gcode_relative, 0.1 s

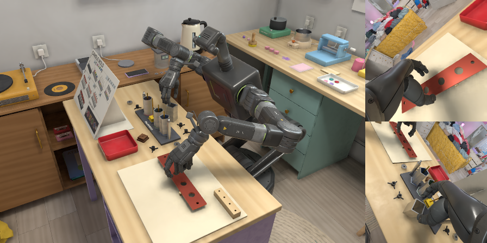R 433 -22 120, 0 0 -100, 86 50 0, 53, tips 15 14 124, 24 82 126, 6 82 125, -10 40 66, -21 39 59. L 607 378 68, 0 -1 -100, -100 3 0, 61, tips 15 -9 124, 24 -85 125, 6 -85 125, -10 -40 66, -21 -39 60. Base. Camera 1010 1127 878, -40 -72 -57, -88 48 0

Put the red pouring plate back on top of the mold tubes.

T1 G91 G1 X0.0 Y0.0 Z0.0 A0.0 B0.0 C0.0 S53.8
T2 G91 G1 X0.0 Y0.0 Z0.0 A0.0 B0.0 C0.0 S61.7
